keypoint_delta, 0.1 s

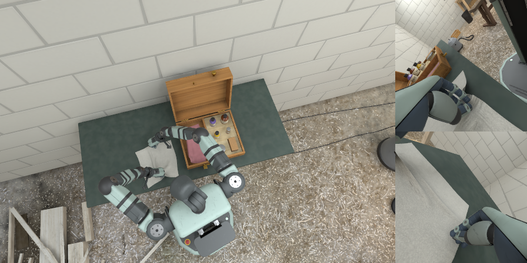R -310 1620 503, -2 100 0, -96 -2 -27, 0, tips 11 40 104, 20 37 104, 2 37 105, -11 38 102. L -258 1618 305, 1 100 0, -96 1 -27, 0, tips 14 -31 102, 18 -43 104, 3 -37 104, -11 -38 102. Base. Camera 2484, -1 94 35, 100 1 0

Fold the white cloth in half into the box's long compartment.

R502473498500500500500500500t502514494i497493497m501495497r500500500 L502475499499499500499499500t500494498i499505498m501503499r500500500 B500500500
